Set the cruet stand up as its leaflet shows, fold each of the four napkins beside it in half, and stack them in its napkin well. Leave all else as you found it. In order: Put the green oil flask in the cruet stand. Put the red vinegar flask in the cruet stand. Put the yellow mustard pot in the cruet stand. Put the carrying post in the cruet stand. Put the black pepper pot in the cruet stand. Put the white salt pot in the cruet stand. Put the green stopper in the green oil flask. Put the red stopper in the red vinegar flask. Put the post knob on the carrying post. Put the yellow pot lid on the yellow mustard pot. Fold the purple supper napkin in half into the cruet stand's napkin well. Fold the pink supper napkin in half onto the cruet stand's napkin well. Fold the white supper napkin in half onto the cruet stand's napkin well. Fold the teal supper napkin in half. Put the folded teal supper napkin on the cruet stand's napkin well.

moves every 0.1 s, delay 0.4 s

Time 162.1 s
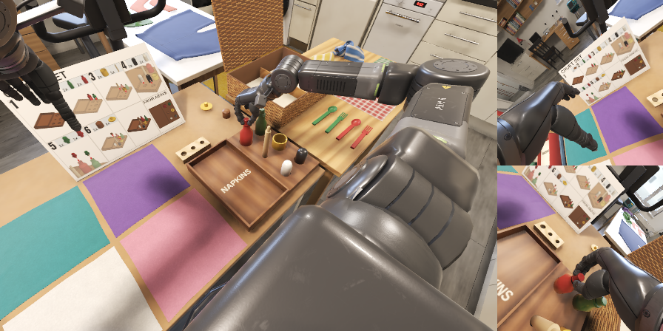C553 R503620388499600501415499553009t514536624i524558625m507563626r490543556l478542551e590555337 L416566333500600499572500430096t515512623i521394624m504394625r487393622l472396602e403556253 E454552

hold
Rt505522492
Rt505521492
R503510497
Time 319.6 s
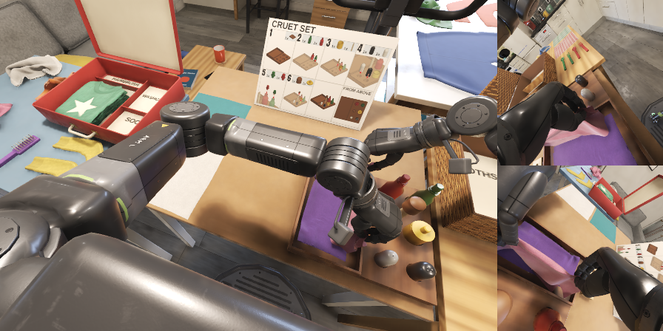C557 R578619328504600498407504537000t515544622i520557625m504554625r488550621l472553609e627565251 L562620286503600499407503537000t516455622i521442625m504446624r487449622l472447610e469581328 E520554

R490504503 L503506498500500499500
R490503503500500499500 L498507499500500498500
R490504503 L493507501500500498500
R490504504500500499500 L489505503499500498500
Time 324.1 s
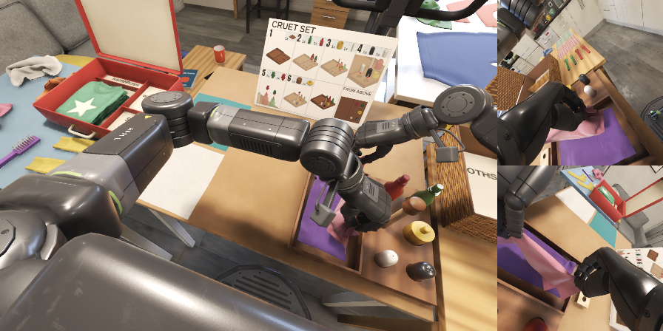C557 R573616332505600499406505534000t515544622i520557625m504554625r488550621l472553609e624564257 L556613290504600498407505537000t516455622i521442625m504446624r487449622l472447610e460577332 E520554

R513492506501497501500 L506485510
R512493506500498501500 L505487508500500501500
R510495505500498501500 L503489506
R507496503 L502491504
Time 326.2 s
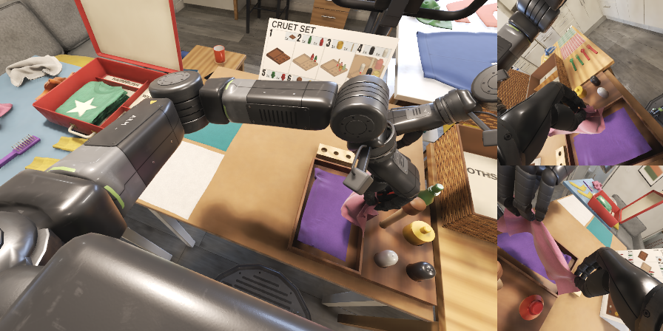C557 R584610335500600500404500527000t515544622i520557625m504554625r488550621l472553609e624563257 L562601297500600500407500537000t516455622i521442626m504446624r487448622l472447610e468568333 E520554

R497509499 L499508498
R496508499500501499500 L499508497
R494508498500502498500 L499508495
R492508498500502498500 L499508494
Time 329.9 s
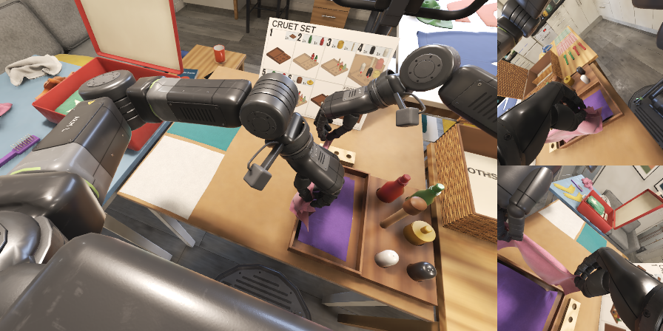C557 R547601341501600500407501537000t515544622i520557625m504554625r488550621l472553609e615558271 L529601299500600500407500537000t516455622i521442626m504446624r487448622l472447610e435568334 E520554

R470502511e478498517 L471503510
R470504510e477499516 L472504510
R471505510501500501500e477501515 L472505510
R472507510 L473507510
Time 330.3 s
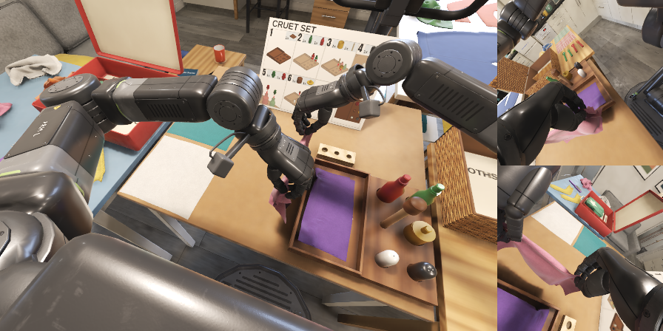C557 R535601345501600500407501537000t515544622i520557625m504554625r488550621l472553609e606559279 L517601304500600500407500537000t516455622i521442626m504446624r487448622l472447610e421568330 E520554

R474508509 L475508509
R477507508 L478507508
R482505507 L483505506
R487503505 L487503504
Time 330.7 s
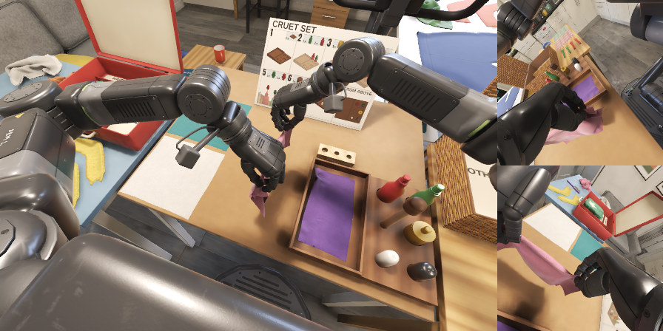C557 R522603350500600500407500537000t515544622i520557625m504554625r488550621l472553609e597559286 L505603309500600500407500537000t516455622i521442626m504446624r487448622l472447610e407567323 E520554

R493501502 L493501502
hold
hold
hold
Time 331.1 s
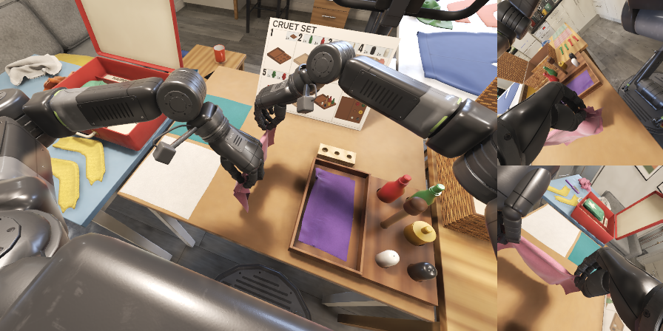C557 R512607354500600500407500537000t515544622i520557625m504554625r488550621l472553609e588560291 L495606312500600500407500537000t516455622i521442626m504446624r487448622l472447610e398565317 E520554

hold
hold
R502499498 L502499498
hold
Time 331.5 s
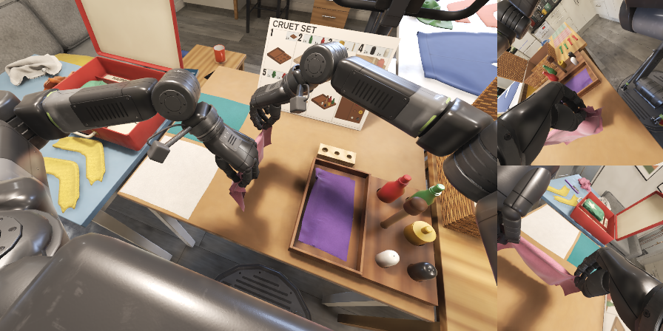C557 R510607355500600500407500537000t515544622i520557625m504554625r488550621l472553609e586561292 L493607313500600500407500537000t516455622i521442626m504446624r487448622l472447610e396565315 E520554

hold
hold
hold
hold
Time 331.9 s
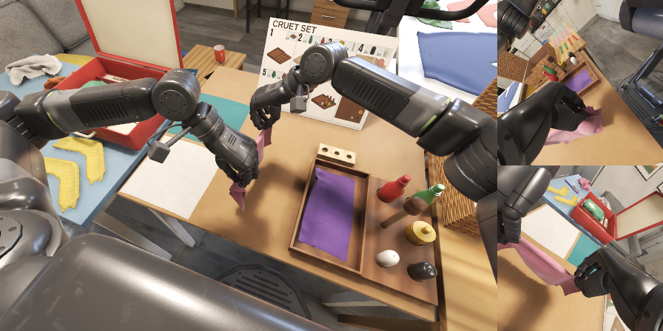C557 R510607355500600500407500537000t515544622i520557625m504554625r488550621l472553609e587561291 L494607313500600500407500537000t516455622i521442626m504446624r487448622l472447610e397565315 E520554

hold
hold
hold
R501502499 L501502499
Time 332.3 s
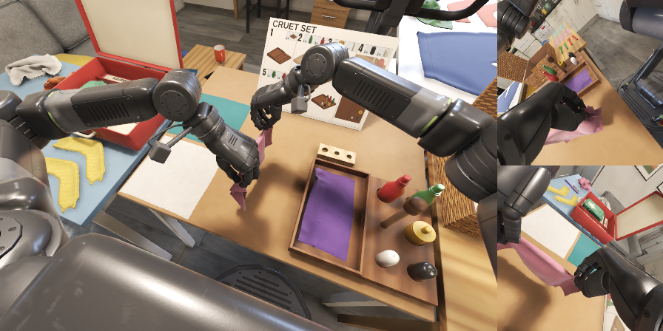C557 R511607355500600500407500537000t515544622i520557625m504554625r488550621l472553609e587561291 L494607313499600500407499537000t516455622i521442626m504446624r487448622l472447610e397565315 E520554

R502505499 L502506498
R502509498 L502510498e500501500
R503512498 L502513498
R505514497 L503515498
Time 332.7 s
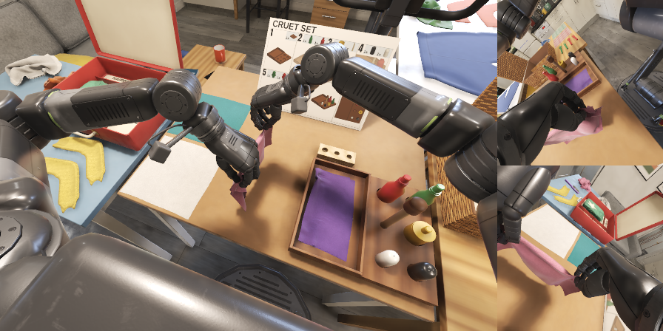C557 R511607355500600500407500537000t515544622i520557625m504554625r488550621l472553609e587561291 L494607313499600500407499537000t516455622i521442626m504446624r487448622l472447610e397565315 E520554

R507514496 L505516497
R509512495500500501500 L506515497
R511512495500500502500e509506494 L508514496501500501500
R513511495501500502500 L511513495
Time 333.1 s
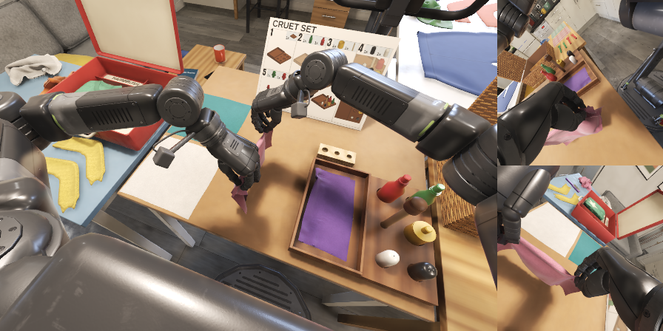C557 R511611355500600501407500537000t515544622i520557625m504554625r488550621l472553609e587563291 L494611313499600500407499537000t516455622i521442626m504446624r487448622l472447610e397566315 E520554

R513510493501500502500 L513512494501500502500
R513510493501500502500 L513512493501500502500
R514509494501500502500 L513511493501500502500
R514509494501500502500 L514510493501500502500
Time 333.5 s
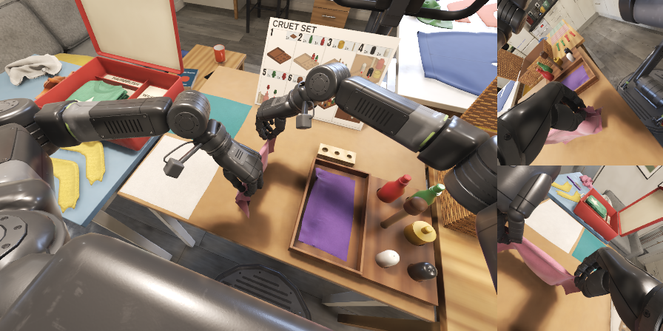C557 R515617354499600500407498537000t515544622i520557625m504554625r488550621l472553609e590566289 L497618312499600500407499537000t516455622i521442626m504446624r487448622l472447610e399569316 E520554

R514509494501500502500 L515509494501500502500
R514509493 L515509493501500502500
R515508493500500502500 L515508493501500502500
R515507493501500502500 L516507493501500502500
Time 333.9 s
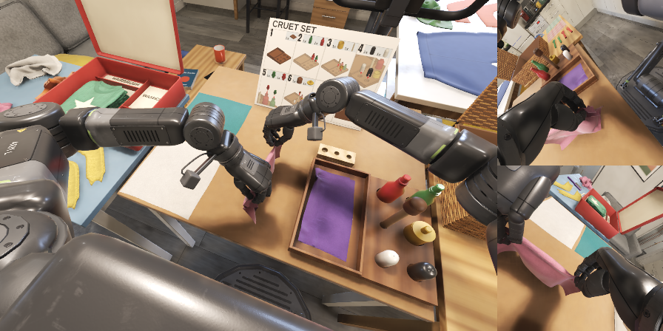C557 R520622351496600502407495537000t515544622i520557625m504554625r488550621l472553609e595570285 L502624310496600501407496537000t516455622i521442626m504446624r487448622l472447610e405574319 E520554

R515507493501500502500 L516507492501500502500
R515507493 L516506492501500502500
R515506493500500501500 L516506492
R516506493500500501500 L516505493501500501500
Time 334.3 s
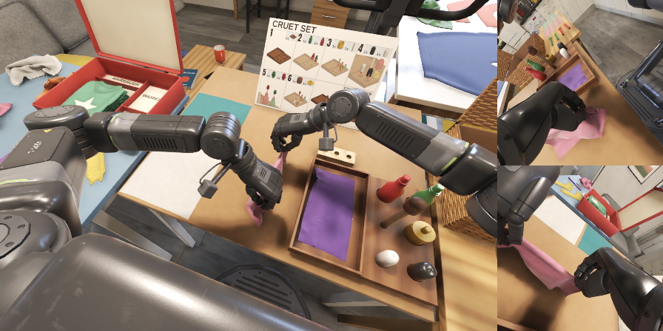C557 R525626349493600503407493537000t515544622i520557625m504553625r488550621l472553609e600573281 L507628308493600502407493537000t516455622i521442626m504446624r487448622l472447610e412578322 E520554

R516505493e511501490 L516504492501500501500
R516503493 L517502492501500501500
R515502493 L517502492501500502500
R514502493 L516501493e521501505
